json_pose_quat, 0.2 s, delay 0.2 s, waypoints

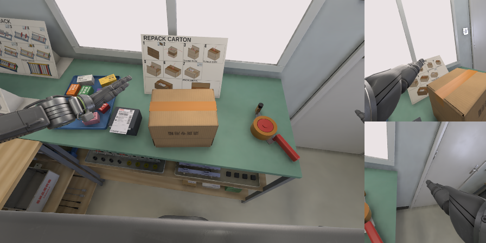R 449 -560 1043, 20 25 -95, 72 -70 -3, 25, tips 47 87 63, 22 121 81, 3 129 86, -15 121 82, -34 104 71. L 491 210 1103, 19 -60 -78, -91 18 -36, 25, tips 46 -87 63, 22 -121 81, 3 -129 86, -15 -122 82, -33 -103 71. Base. Head 3 57. Camera 122 3 1575, 54 2 -84, 4 -100 0
{"right": {"position": [0.449, -0.560, 1.043], "rotation": [0.079, -0.909, -0.382, -0.144], "gripper": 0.025, "thumb": [0.047, 0.087, 0.063], "index": [0.022, 0.121, 0.081], "middle": [0.003, 0.129, 0.086], "ring": [-0.015, 0.121, 0.082], "little": [-0.034, 0.104, 0.071]}, "left": {"position": [0.491, 0.210, 1.103], "rotation": [0.107, 0.554, -0.762, 0.317], "gripper": 0.025, "thumb": [0.046, -0.087, 0.063], "index": [0.022, -0.121, 0.081], "middle": [0.003, -0.129, 0.086], "ring": [-0.015, -0.122, 0.082], "little": [-0.033, -0.103, 0.071]}, "base": [0.000, 0.000, 0.000], "head": [0.045, 1.001]}

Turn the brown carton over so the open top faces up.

{"right": {"position": [0.451, -0.506, 1.029], "rotation": [0.112, -0.883, -0.409, -0.201], "ring": [-0.015, 0.122, 0.082]}, "left": {"position": [0.486, 0.200, 1.064], "rotation": [0.195, 0.569, -0.693, 0.399], "ring": [-0.015, -0.121, 0.082], "little": [-0.034, -0.103, 0.072]}, "head": [0.043, 1.001]}
